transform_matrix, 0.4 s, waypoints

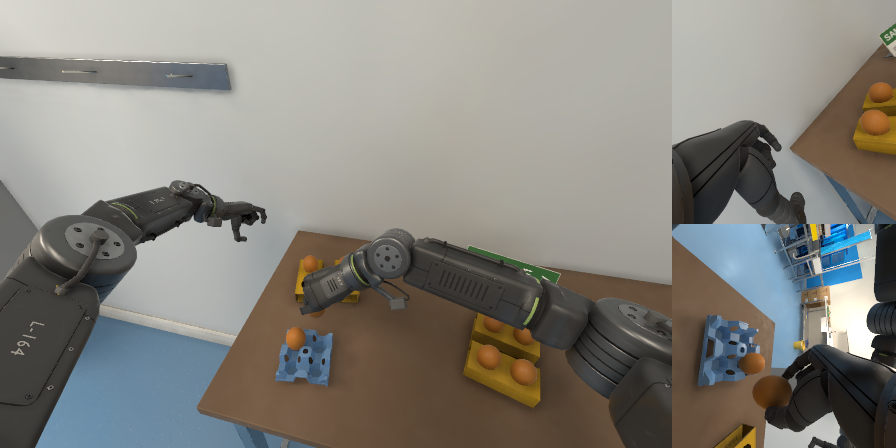R 503 85 119, 45 35 -82, -62 79 -1, 21, tips 12 17 104, 13 63 105, 5 38 53, -8 36 47, -18 35 43. L 727 285 110, 12 -27 -96, -84 48 -24, 38, tips 12 -5 96, 13 -74 97, 5 -37 63, -8 -34 56, -18 -33 50. Base. Camera 143 10 570, 81 8 -58, 10 -100 0
right matrix: -0.644 -0.615 0.455 0.503 -0.508 0.788 0.348 0.085 -0.573 -0.007 -0.820 0.119; gripper: 0.021; thumb: 0.012 0.017 0.104; index: 0.013 0.063 0.105; middle: 0.005 0.038 0.053; ring: -0.008 0.036 0.047; little: -0.018 0.035 0.043
left matrix: -0.525 -0.843 0.115 0.727 -0.834 0.483 -0.267 0.285 0.170 -0.236 -0.957 0.110; gripper: 0.038; thumb: 0.012 -0.005 0.096; index: 0.013 -0.074 0.097; middle: 0.005 -0.037 0.063; ring: -0.008 -0.034 0.056; little: -0.018 -0.033 0.050
base: 0.000 0.000 0.000

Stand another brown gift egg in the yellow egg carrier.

right matrix: -0.780 -0.301 0.549 0.569 -0.252 0.954 0.166 0.108 -0.574 -0.009 -0.819 0.124; gripper: 0.006; thumb: 0.013 0.029 0.102; index: 0.014 0.051 0.103; middle: 0.005 0.038 0.054
left matrix: -0.525 -0.843 0.116 0.727 -0.834 0.483 -0.267 0.285 0.169 -0.237 -0.957 0.110; middle: 0.006 -0.037 0.063; ring: -0.008 -0.033 0.055; little: -0.018 -0.033 0.051
